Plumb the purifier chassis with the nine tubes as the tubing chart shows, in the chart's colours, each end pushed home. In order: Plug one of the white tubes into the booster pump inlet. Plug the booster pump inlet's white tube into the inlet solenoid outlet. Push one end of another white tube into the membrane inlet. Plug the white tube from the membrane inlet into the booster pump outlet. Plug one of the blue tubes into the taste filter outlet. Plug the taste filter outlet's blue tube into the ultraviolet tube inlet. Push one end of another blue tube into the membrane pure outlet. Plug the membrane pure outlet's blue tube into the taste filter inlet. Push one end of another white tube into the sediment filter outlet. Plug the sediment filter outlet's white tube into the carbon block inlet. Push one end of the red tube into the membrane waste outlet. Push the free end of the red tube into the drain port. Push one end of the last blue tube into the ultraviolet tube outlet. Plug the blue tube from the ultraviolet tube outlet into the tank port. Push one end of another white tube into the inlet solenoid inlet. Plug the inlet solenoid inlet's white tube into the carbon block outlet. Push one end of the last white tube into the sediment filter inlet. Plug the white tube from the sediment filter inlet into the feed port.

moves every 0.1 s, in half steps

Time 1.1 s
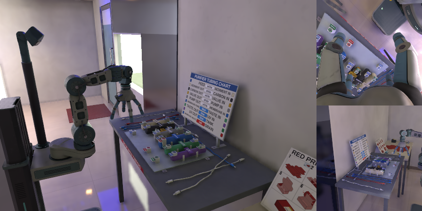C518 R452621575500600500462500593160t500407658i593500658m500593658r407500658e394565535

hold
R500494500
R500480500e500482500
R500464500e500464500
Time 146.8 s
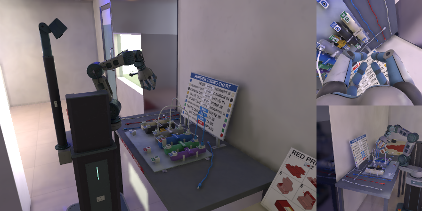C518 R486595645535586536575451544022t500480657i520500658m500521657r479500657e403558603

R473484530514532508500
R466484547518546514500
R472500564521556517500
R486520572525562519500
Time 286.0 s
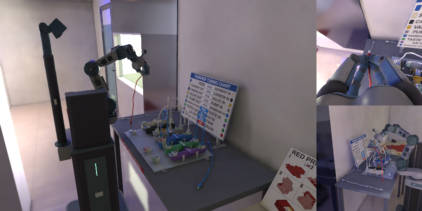C518 R475577689545569557497565424004t500491659i510500660m500514658r487500658e390559626

R493488486500498500500e514504443
R495488490e513502456
R495488490e512502464
R494488487e510500470
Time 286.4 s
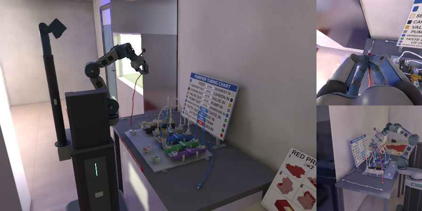C518 R474574686545569557497565424004t500491659i510500660m500514658r487500658e393559616

R494486487e509500471
R495486485498500499500e510500470
R497488486e509500471
R498492493e507500483
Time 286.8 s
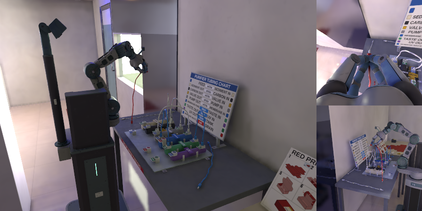C518 R473572683545569556497564423004t500491659i510500660m500514658r487500658e395559610

hold
R499500502
hold
hold
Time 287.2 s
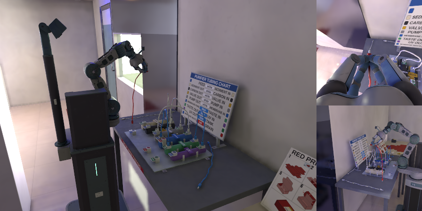C518 R473571682545569556497564423004t500491659i510500660m500514658r487500658e395559609

B498500500
B492500500
B483500500
B475500500
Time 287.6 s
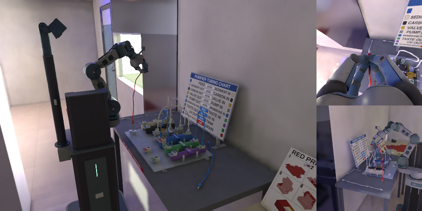C518 R474571679545569556498564423004t500491659i510500660m500514658r487500658e397559606

B467500500
B459500500
B452500501
B447500501
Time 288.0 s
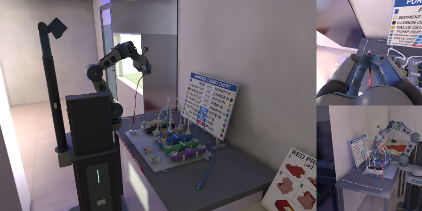C518 R481571663545569556498564423004t500491659i510500660m500514658r487500658e404559589

B442500501
B437500501
B434500501
B432500501
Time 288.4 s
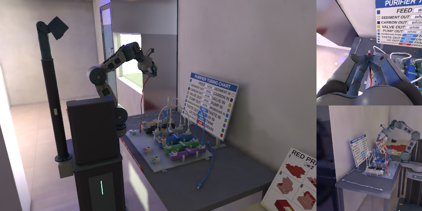C518 R492571638545569557498564423004t500491659i510500660m500514658r487500658e415559564

B431500501
B432500502
B433500502
B435500501
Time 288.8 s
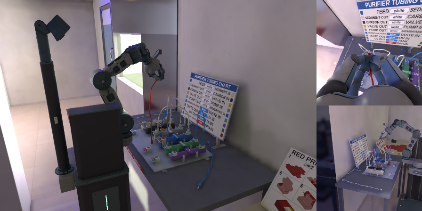C518 R504571611545569557498564423004t500491659i510500660m500514658r487500658e427559537

B439500501
B444500501
B449500501
B456500501
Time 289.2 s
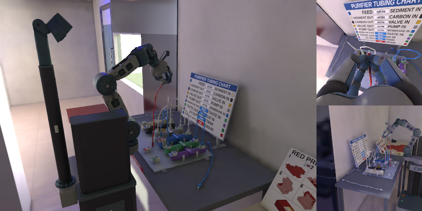C518 R514571588544569557498564423004t500491659i510500660m500514658r487500658e438559513

B463500500
B470500500
B478500500
B487500500
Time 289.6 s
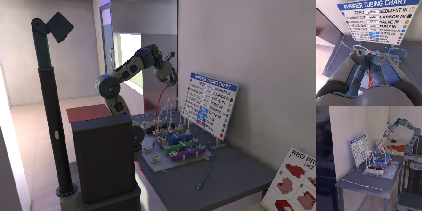C518 R520571575544569557498564423004t500491659i510500660m500514658r487500658e443559501

hold
hold
hold
hold
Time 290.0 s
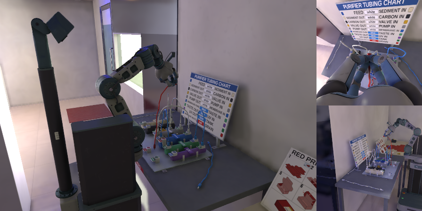C518 R520571574544569557498564423004t500491659i510500660m500514658r487500658e444559500

hold
hold
hold
R503496486499502497500
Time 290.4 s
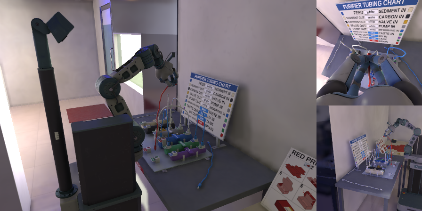C518 R520571574544569557498564423004t500491659i510500660m500514658r487500658e444559500

R511492468496504494500e498502480
R522486440489504491500e507502462
R532484416483502489500e513498451
R543490401476500484500e505500461
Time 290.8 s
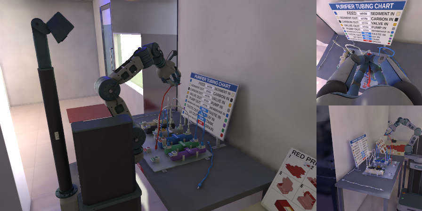C518 R525569562550570551501558419004t500491659i510500660m500514658r487500658e445559493

R548496392472500480500e491502485
R550500393466500477500
R552504394464500477500
R549508395462498476500
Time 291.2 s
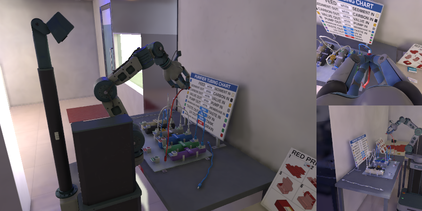C518 R536569539561571535509537408004t500491659i510500660m500514658r487500658e442560493

R548512392462498476500
R546516392462498478500
R545524391461496480500
R539534395460494482500
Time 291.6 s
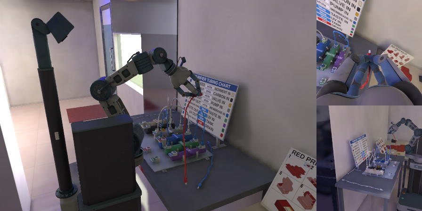C518 R546573515572567518516509402004t500491659i510500660m500514658r487500658e438561502

R531548403458490487500
R515570431451484493500
R497588460445480497500
R475592498442474500500
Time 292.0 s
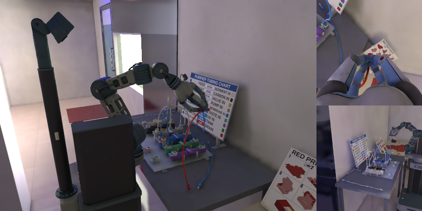C518 R550587499575566503527474407004t500491659i510500660m500514658r487500658e436564513

R458588524440470504500
R449580540441466506500e442526574
R445574549442462509500e438524561
R441568556446460510500e436522541
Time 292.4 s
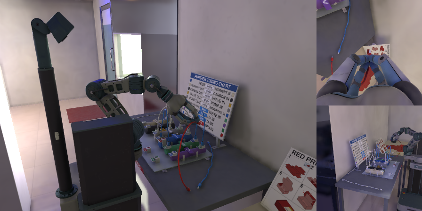C518 R541604506574567494549440437004t500491659i510500660m500514658r487500658e424570527

R441562556450462512500
R451546545461470510500
R464534535475478509500
R472526527482482508500
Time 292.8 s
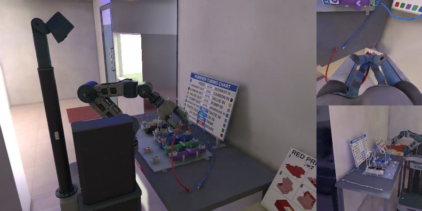C518 R530615515571570491565430469004t500491659i510500660m500514658r487500658e412573530

R473524528484484508500e480490533
R468528537482482508500e483472573
R449542555477476510500e467456564
R433552570471470512500e450450516
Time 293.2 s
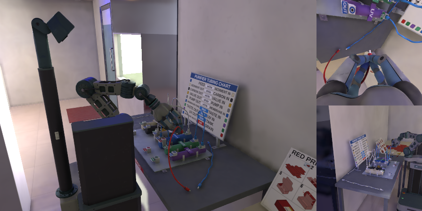C518 R523622524568573491572431490004t500491659i510500660m500514658r487500658e407568541

R424552575471468512500e447456476
R425548577471466512500e455464456
R426544582472464510500e470466451
R426540586474462506500e483468456
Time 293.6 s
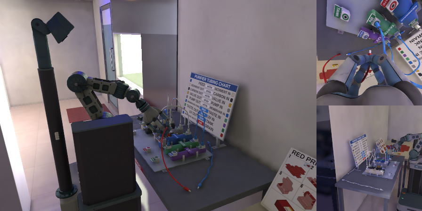C518 R506633540564576492576439523004t500491659i510500660m500514658r487500658e398560534

R428534592474460505500e494472467
R440530594474458505500e509478484
R463530595477456504500e525486508
R495530587480456501500e536494528
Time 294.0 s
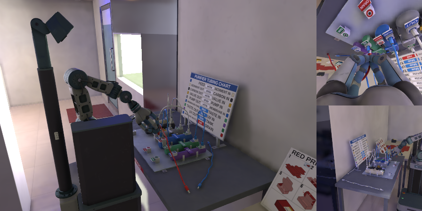C518 R494640560564577498565448556004t500491659i510500660m500514658r487500658e399555531

R528526559483464500500
R545518532487472499500
R541510515494480500500
R526504504498488499500
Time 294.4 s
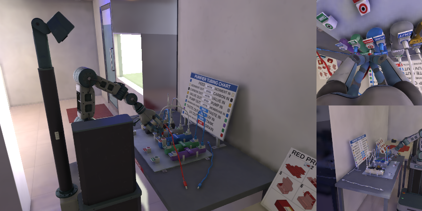C518 R502644569564577504551455573004t500491659i510500660m500514658r487500658e408555537

R511500500
R504498500
hold
hold
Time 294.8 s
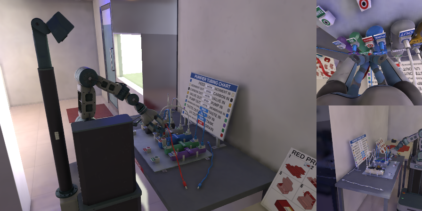C518 R503644569564577505549454574004t500491659i510500660m500514658r487500658e409555537

hold
hold
R499500502
hold
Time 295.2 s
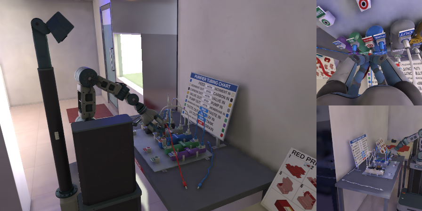C518 R503644569564577505549454574004t500491659i510500660m500514658r487500658e409555537

R499500502498498499500
hold
R498500499500500500500
hold
R500500500
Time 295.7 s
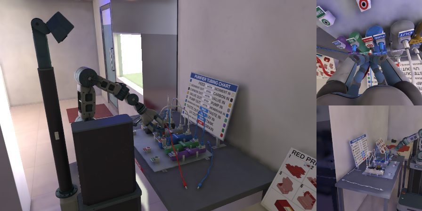C518 R503644569564577505548455575004t500491659i510500660m500514658r487500658e408555537

R499504502497500497500
R498508504491500494500
R496510505488500493500
R498512504488500493500
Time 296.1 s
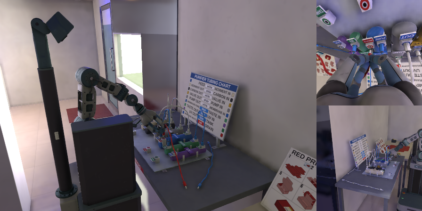C518 R502645570567575501547457577004t500491659i510500660m500514658r487500658e410555539

R499512502490500494500
R500512500
R498512499
R498510499498500499500
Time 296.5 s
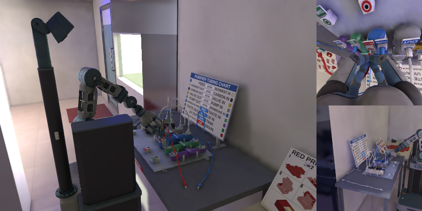C518 R502648570569573498546459579004t500491659i510500660m500514658r487500658e412556542

R500510500
R500512500
R500514500
R500514500
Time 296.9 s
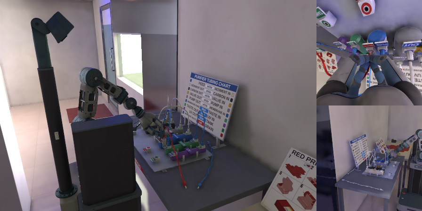C518 R502650570569572498545459579004t500491659i510500660m500514658r487500658e413556543

R500500500500500500500
hold
hold
R502498501
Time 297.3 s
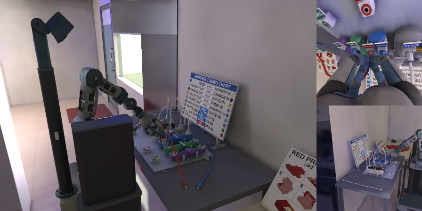C518 R502650570569572498545459579004t500491659i510500660m500514658r487500658e413556543

hold
hold
hold
hold
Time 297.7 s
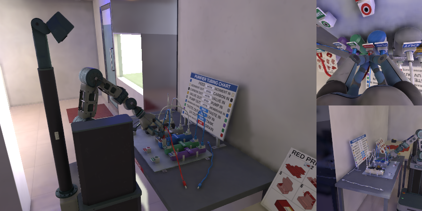C518 R502650570569572498545459579004t500491659i510500660m500514658r487500658e413556543

Rt500505496i491500494m500493496r506500496
Rt500496498i502500496m500501498r498500498
Rt500488499i510500497m500507499r492500499
Rt500489499i511500498m500507499r492500500
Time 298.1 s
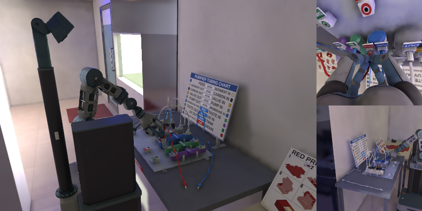C518 R502650570569572498545459579011t500487658i513500658m500516658r485500657e413556543

Rm500507500r492500500
Rm500506500
Rr499500500
Rm500504500
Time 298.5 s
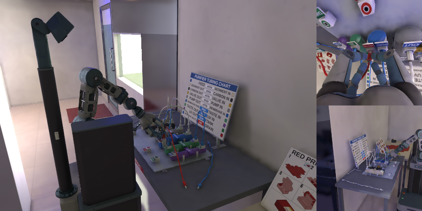C518 R502650570569572498545459579024t500479657i521500657m500522657r477500657e413556543

Rm500503501
R500500500501500503500
R500498500502500505500
R503498499506500507500m500501501
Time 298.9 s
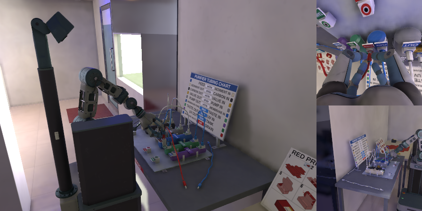C518 R502650570568573498546459579026t500479657i521500657m500524657r478500657e413556542

R506498500509500510500m500500501
R510496502510500513500
R514496502508500512500m500499500
R514498502509500510500
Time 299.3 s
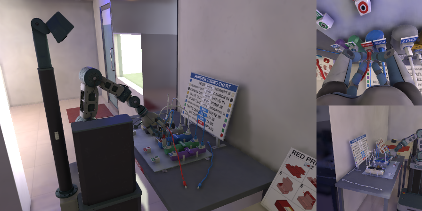C518 R504649570562578503549458576025t500479657i521500657m500523658r478500657e413556541

R510500502
R504500500
hold
Rm500499500
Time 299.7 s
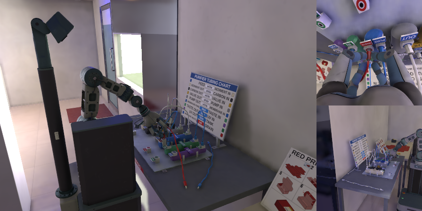C518 R505649571560580505550457575025t500479657i521500657m500522657r478500657e414555541

R500500500499500502500
hold
hold
hold
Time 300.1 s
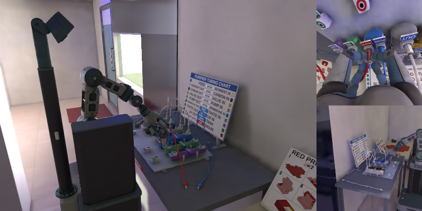C518 R505649570560580505551458575024t500479657i521500657m500521657r479500657e414555541

Rt500505500i495500500m500495500r504500500
R500502500501500498500
Rt500505500m500495500r504500500
Rt500499500i495500500m500495500r505500500
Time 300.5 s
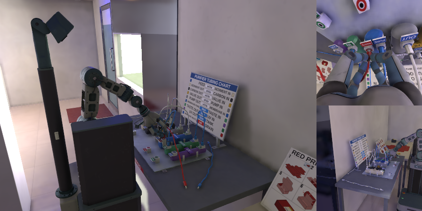C518 R505649570560580505550457575015t500483658i517500657m500517658r482500657e414555541

Rt500499500i495500500m500495500r505500500
Ri495500500m500495500r505500500
Ri500500499m500495500r505500500
Ri500500499m500494499r506500499
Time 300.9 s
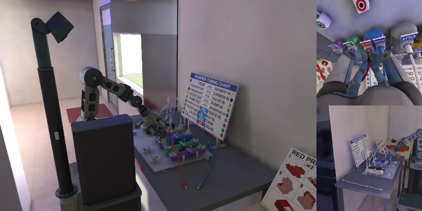C518 R505649571560580505550457575013t500482658i515500658m500514659r485500659e414555541

Rm500493499r507500499
Rm500496499r503500499
Rt500508496i488500494m500486492r515500492
Rt500515492i478500487m500475484r526500484
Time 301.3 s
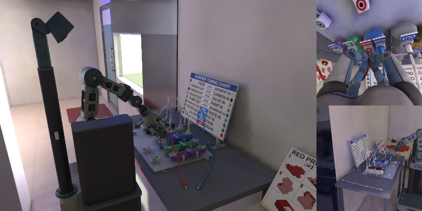C518 R505649571560580505550457575008t500485656i512500656m500512659r486500659e414555541

Rt500516491i475500485m500472481r529500481
R498502499t500508496i485500492m500478487r523500487
R494502498499498502500t500501500i492500496m500484491r516500491
R490502498t500497502i498500500m500490495r510500495
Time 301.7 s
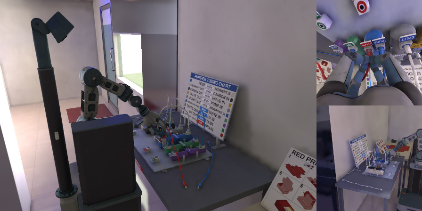C518 R504649570560580506550457576003t500490654i509500655m500512659r486500659e413555540

hold
Rt500496502i502500501m500494497r506500497
Rt500500501i497500498m500489494r511500494
Rt500501500r511500495
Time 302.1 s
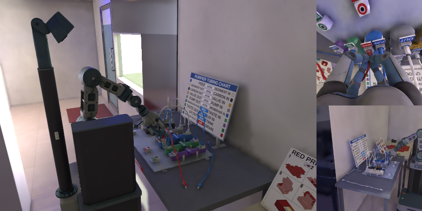C518 R503649570560580506550457576007t500486656i511500656m500512659r486500659e413555540

hold
R500504500t500497502i504500502m500498499r502500499
R498510499t500502500i496500499m500489495r511500495
R498516499t500502499i496500498
